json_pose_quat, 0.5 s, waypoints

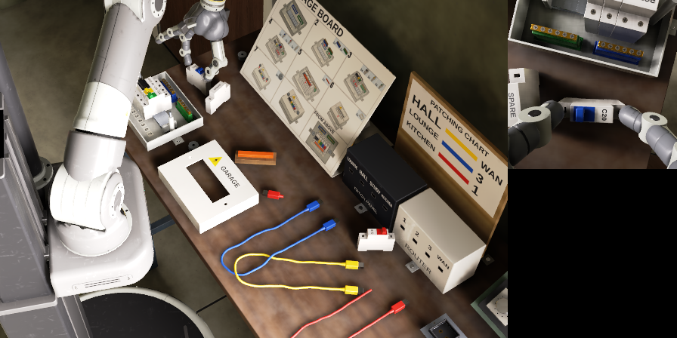R 351 529 79, -27 -16 -95, -53 85 0, 56, tips 0 -41 176, 30 125 156, 0 38 178, -30 124 157. Camera 188 -936 1521, 13 60 -79, 98 -20 0
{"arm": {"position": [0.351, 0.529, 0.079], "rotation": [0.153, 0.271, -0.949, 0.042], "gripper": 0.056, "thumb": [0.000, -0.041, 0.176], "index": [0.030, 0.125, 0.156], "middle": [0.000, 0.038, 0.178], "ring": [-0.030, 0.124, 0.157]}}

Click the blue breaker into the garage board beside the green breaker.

{"arm": {"position": [0.351, 0.529, 0.074], "rotation": [0.152, 0.271, -0.950, 0.040], "gripper": 0.026, "thumb": [0.000, -0.025, 0.173], "index": [0.030, 0.118, 0.163], "middle": [0.000, 0.016, 0.173], "ring": [-0.030, 0.117, 0.163]}}
